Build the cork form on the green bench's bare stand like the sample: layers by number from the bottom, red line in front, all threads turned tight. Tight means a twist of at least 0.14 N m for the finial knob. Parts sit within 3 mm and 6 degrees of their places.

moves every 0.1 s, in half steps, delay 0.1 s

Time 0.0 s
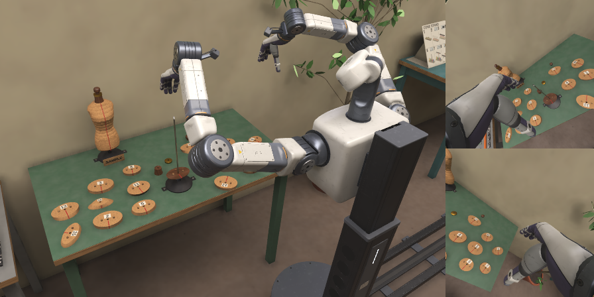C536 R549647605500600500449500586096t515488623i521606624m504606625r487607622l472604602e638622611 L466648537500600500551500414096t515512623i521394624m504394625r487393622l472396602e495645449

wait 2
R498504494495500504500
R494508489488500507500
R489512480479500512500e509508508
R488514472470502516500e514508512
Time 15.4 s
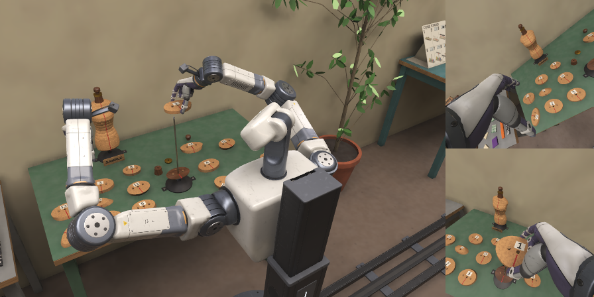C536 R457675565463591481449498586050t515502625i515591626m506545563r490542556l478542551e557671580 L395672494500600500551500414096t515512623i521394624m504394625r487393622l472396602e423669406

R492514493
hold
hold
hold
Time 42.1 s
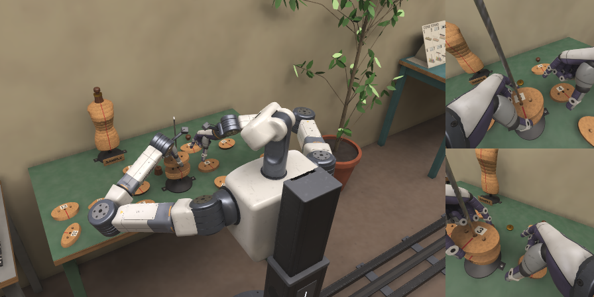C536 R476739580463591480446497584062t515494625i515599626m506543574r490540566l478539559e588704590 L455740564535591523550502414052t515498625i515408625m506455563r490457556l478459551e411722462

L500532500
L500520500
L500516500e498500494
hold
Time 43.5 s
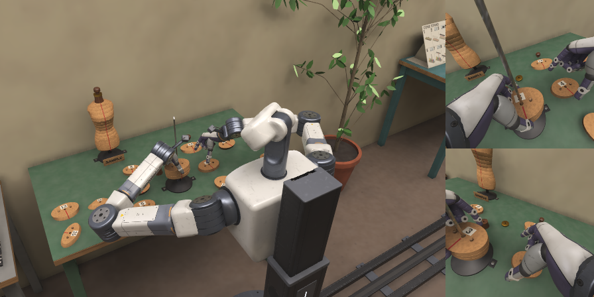C536 R483749588463591479444496583062t515494625i515599626m506543574r490540566l478539559e598709589 L455744564535591523550502414057t515502625i515404625m506455563r490457556l478459551e411723461

R529544536500498500500 L481466489l500501503
R521530527501498502500 L465454482m500500506r500501506l501501505
R513516513 L446456467m500500505
L430468453m500501505r500501505l501501504
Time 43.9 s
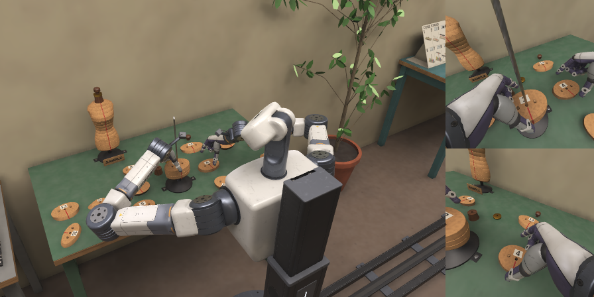C536 R488756594463591479442496581062t515494625i515599626m506543574r490540566l478539559e604712588 L450737561535591523550502414064t515507625i515400625m506456570r490459562l478460556e409719455

L432482439r500500502
L443492431502502499500r500500502
L462500439
L475502456
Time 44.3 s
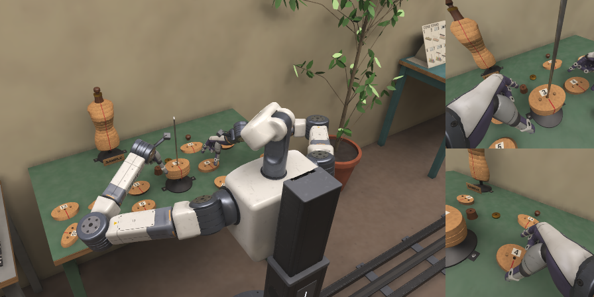C536 R488757594463591479442496581062t515494625i515599626m506543574r490540566l478539559e604712588 L437734549536591523550503413064t515507625i515400625m506457574r490459566l479461559e408714438

L488502479
hold
hold
R500520500
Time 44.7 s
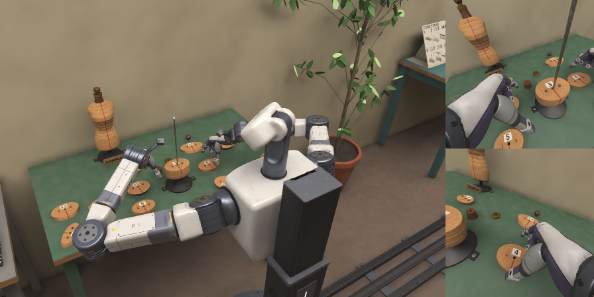C536 R488757594463591479442496582062t515494625i515599626m506543574r490540566l478539559e604712588 L435734545536590523550503413063t515507625i515400625m506457574r490459566l479461559e408713434

R500538500 L499500498
R500546500
R498538501
R499532498
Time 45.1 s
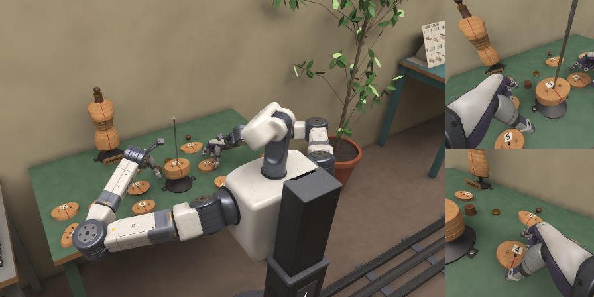C536 R488763595463591479442496581062t515494625i515599626m506543574r490540566l478539559e604716588 L435734545536590523550503413063t515507625i515400625m506457574r490459566l479461559e408713434

R500522500
R500512500
hold
hold
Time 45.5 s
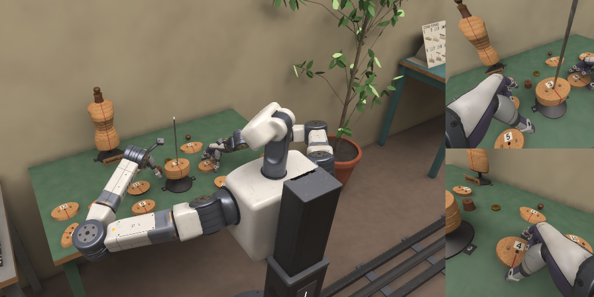C536 R488767594463591479442496581062t515494625i515599626m506543574r490540566l478539559e603718587 L435734545536590523550503413063t515507625i515400625m506457574r490459566l479461559e408713434

Rt500505500i500495500
Rt500511500i500489500
Rt500511500i500490500
Ri500495500
Rt500503500m500500499
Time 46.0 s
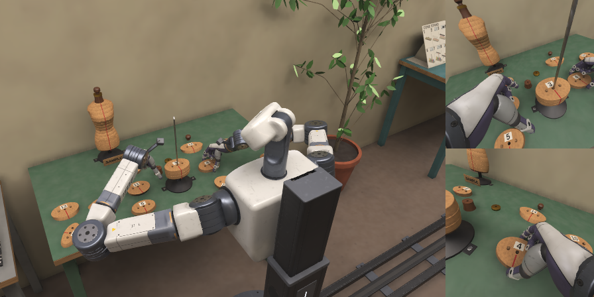C536 R488767594463591479442496582051t515501624i515591626m506544574r490540566l478539559e603718587 L435734545536590523550503413063t515507625i515400625m506457574r490459566l479461559e408713434

Rt500509501i501492501m500500497r500501498l501500498
Rt500513501i501487501r500500497
R500492500m500500497r500500497l501501497
R500482500t500515500i501486500m500500497r500500497
R500462500m500500497r500500497l501500498e501476504
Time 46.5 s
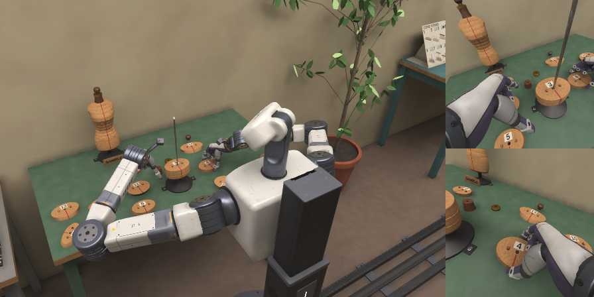C536 R488766594463591479442496582049t515503625i515590626m506544570r490540562l479540556e603717587 L435734545536590523550503413063t515507625i515400625m506457574r490459566l479461559e408713434

R499446498m500500497r500500497l500500498e498464507
R492424493m500500497r500500497l500500498
R487408487 L500500500
R482396484t501514500m500500497r500501497l500501498
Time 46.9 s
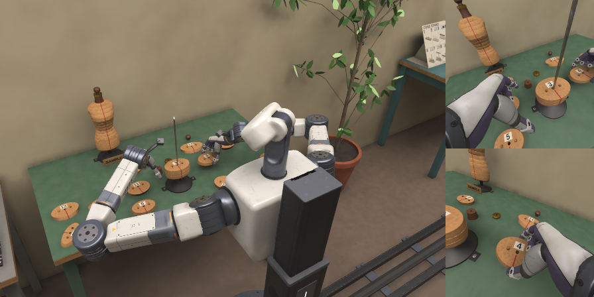C536 R487752593463591479442495582049t515503625i515589626m506544567r490540559l479540554e603710589 L435734545536590523550503413063t515507625i515400625m506457574r490459566l479461559e408713434

R481394482
R481394482499502498500m500500497l500501498e475448507
R481394482e472442504 Le500498500
R481392482m500501498r500501499l500501499e471440502
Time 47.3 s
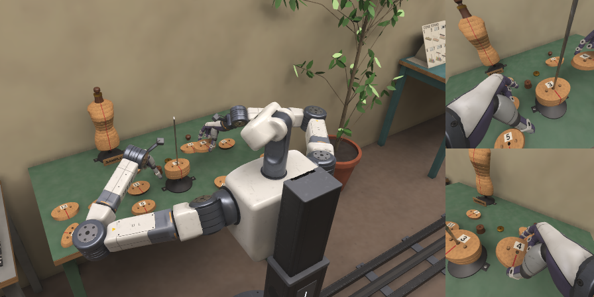C536 R482727589463591479443496582049t515503625i515589626m506544563r490541557l478541552e597699590 L435734545536590523550503413063t515507625i515400625m506457574r490459566l479461559e408712434

R481394482500500500500e470446501
R482394484e468446498
R482392484500502500500t501514500r499502499l500500499e466446496
R482396481e465442492
